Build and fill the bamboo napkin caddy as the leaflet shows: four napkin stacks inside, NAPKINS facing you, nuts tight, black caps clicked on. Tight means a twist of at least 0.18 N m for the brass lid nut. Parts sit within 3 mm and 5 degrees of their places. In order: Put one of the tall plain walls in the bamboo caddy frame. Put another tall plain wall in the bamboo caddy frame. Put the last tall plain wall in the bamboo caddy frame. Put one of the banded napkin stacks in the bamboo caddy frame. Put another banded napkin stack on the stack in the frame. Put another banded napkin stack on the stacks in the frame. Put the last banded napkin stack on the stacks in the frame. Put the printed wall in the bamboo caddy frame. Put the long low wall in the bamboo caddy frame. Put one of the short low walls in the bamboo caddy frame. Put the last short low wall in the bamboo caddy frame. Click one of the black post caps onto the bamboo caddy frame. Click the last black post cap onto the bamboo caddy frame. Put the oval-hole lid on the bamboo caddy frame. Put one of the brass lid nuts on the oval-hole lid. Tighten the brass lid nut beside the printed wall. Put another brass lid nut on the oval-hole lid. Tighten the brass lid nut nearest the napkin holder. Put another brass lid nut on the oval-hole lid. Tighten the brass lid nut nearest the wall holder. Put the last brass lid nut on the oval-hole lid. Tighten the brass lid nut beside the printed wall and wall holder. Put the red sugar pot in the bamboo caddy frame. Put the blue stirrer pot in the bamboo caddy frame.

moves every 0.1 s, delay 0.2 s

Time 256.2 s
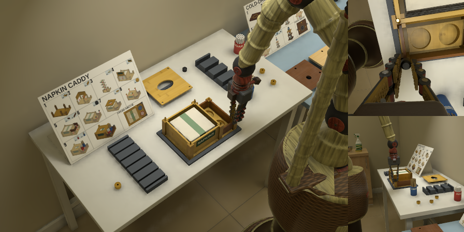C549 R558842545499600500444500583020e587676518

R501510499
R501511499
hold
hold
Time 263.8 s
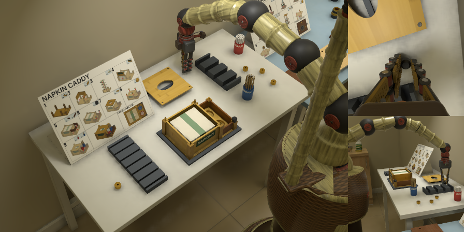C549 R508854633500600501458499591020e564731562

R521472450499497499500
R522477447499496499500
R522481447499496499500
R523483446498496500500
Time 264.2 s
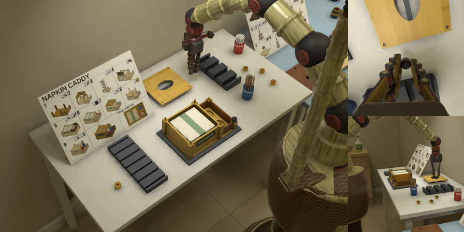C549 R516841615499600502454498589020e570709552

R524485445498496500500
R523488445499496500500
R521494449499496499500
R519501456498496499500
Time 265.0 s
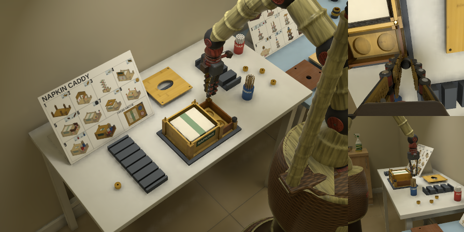C549 R532837575499600500445499584020e579684530

hold
hold
R501501499
R501504500500500499500
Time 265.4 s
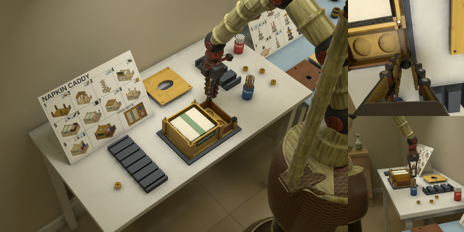C549 R533839575499600500445500583020e579685530

R502505501
R501505500
R501505499
R501506499
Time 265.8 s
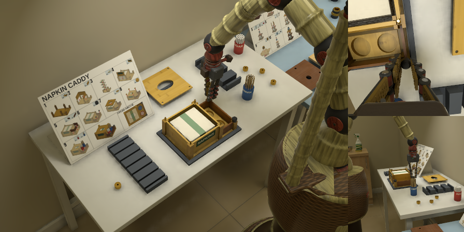C549 R533841575500600500445500583020e578686531

R502507499
R502508499
R502508499
hold
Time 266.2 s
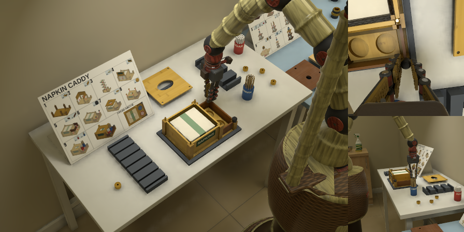C549 R533843575500600500445500583020e577688532

hold
R502505499
R502502499
R502498499
R502495499
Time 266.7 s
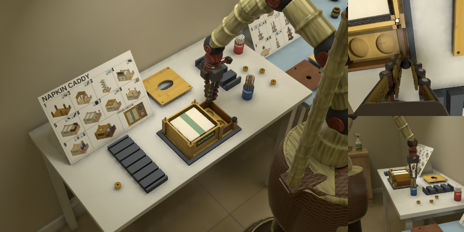C549 R533843575500600500445500583020e576688533

R502494499
hold
hold
hold
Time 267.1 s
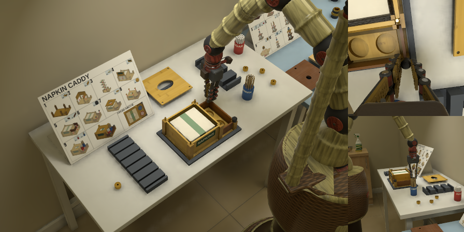C549 R533843575500600500445500583020e577688532

hold
R502499499499500500540
R502501499499500500540
R502501499499500500540
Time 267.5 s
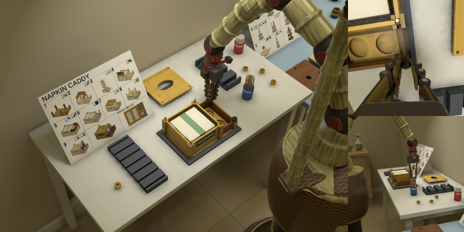C549 R533842575500600501445499583020e577687532

R501499498500500500540
R501499499500500500540
R500497500500500500540
R498485502500499500539
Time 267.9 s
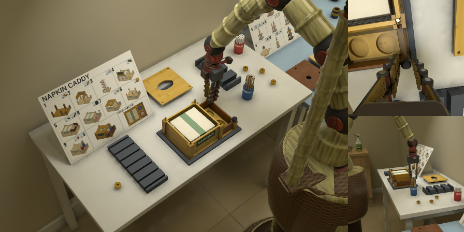C549 R533843575500600500445500583031e577688532

R492472504
R481474509500498500500
R470487515500496500500
R458502521500496500500
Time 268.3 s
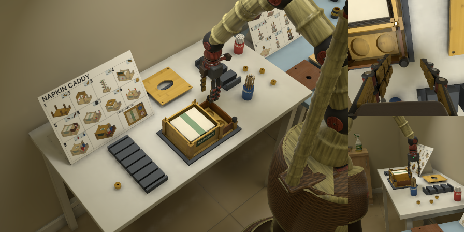C549 R531837576499600500444500583066e578685530

R451512526500496500500
R450519526500496500500
R453521524501496501500
R462518519501497501500
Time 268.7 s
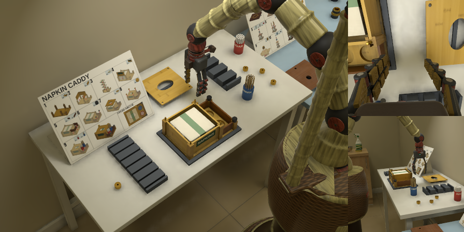C549 R514837585500600500439500580079e569693534

R472514514
R485507508
hold
hold
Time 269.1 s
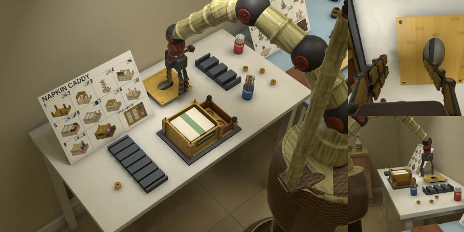C549 R496845593501600499436501577079e558709540

R502498499
hold
hold
R500499500
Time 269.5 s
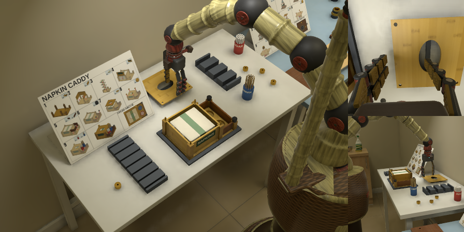C549 R495846594500600500436500577079e558710541

R500500500
hold
hold
hold
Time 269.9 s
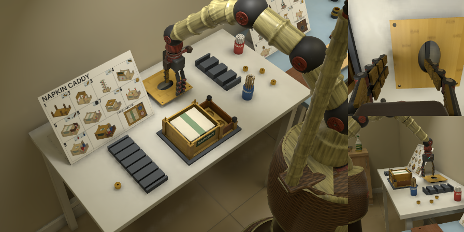C549 R494847594500600500436500577078e557711541

R502506499
R501515499
R501519499500499500500
R500514500
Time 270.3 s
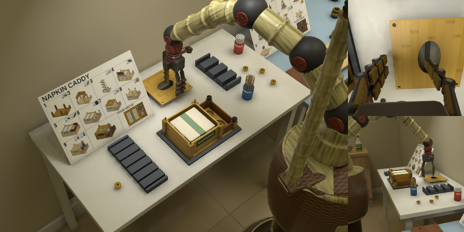C549 R494848594500600500436500577079e557712541

R501507499
hold
hold
hold
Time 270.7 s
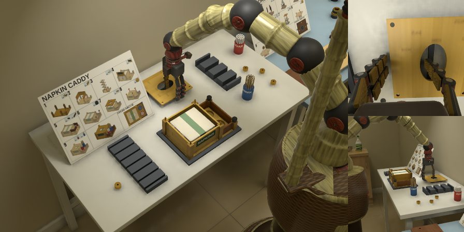C549 R494855594500600500435500576079e555716542

hold
hold
hold
hold
R502497499
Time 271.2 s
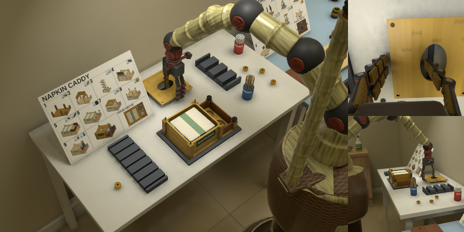C549 R494855594500600500435500576079e555716542

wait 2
R501498500
R501498500500500501460
R501498500500500501460
R502498499500500500460
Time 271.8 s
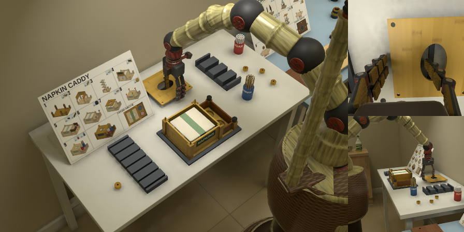C549 R494854594500600500435500576079e555716542

hold
R501498499500500500460
R501498499500500500460
R501498500501500500460
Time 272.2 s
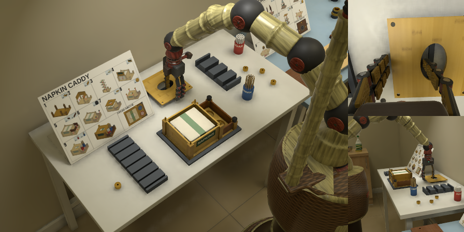C549 R494855594500600500435500576069e556716542

R501498500501500500490
R501498499500500500490
R501498499500500500490
hold
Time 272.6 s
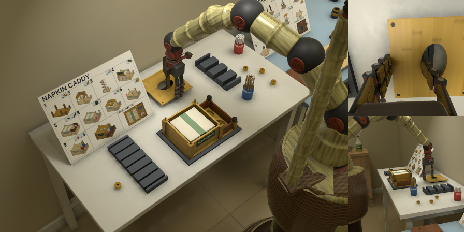C549 R494854594500600501435499576060e556716542

hold
R502490499
R502476499
R502458497
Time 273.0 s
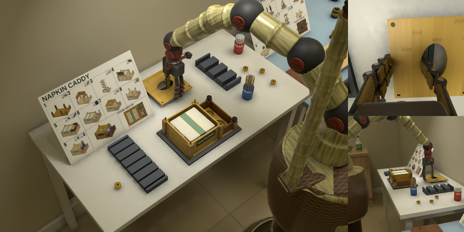C549 R494854594500600500435500576060e555716542

R504445493
R508442485
R512447475
R516458464
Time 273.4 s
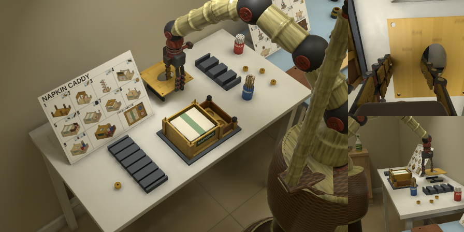C549 R495836592499600501435499576060e560705538

R520469454
R524482447
R525493444499500500500
R526502443
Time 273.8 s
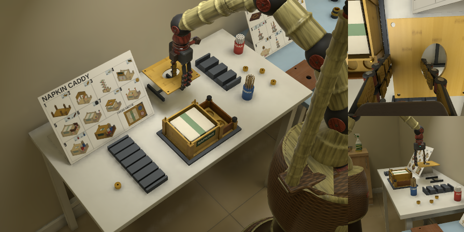C549 R502821576499600502436498576060e568688526

R525508443
R525511444
R524513445
R522511452498500500500
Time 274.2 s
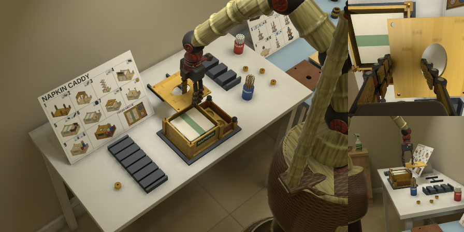C549 R513823551499600501436499577060e575678514

R518509462
R511505476
R505501490
hold
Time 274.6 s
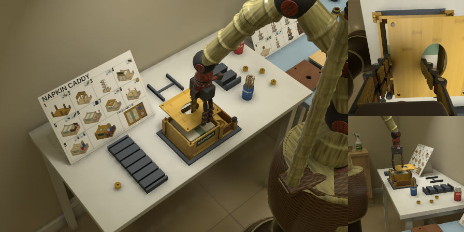C549 R521828533499600500436499577060e578675505

R501498500
hold
R502498499501500500500
R502498498
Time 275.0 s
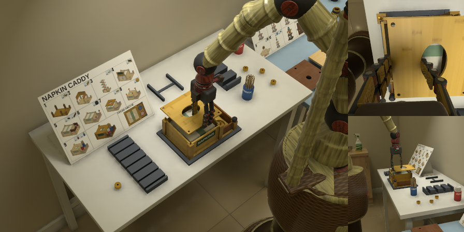C549 R522828532500600499436500577060e578675505

R503499489
R505500481501501501500
R506500480
R505500484
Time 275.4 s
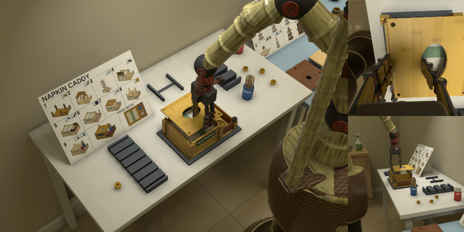C549 R522829529500600500436500577060e579674503

R503501492500500500500
R502504498
R501505500
R501505500
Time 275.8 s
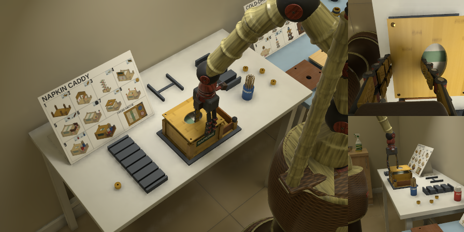C549 R524830523500600501436499577060e579674500

R502505499
R502504499
R501502499
hold
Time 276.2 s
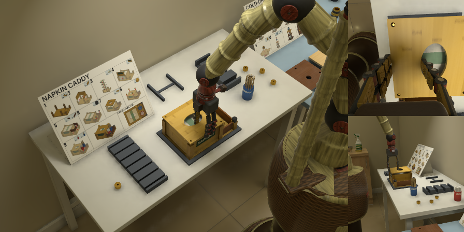C549 R524833524500600501436499577060e577675501

R501498500
hold
R501498500
R501501500
R501505499
R501505499
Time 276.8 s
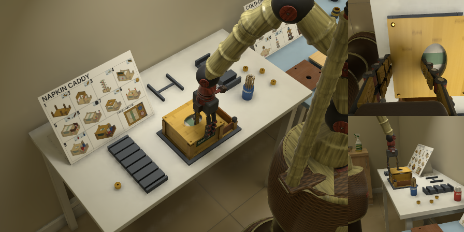C549 R524834524500600501436499577060e576676501

R501503500
R502500500
R502500500
hold
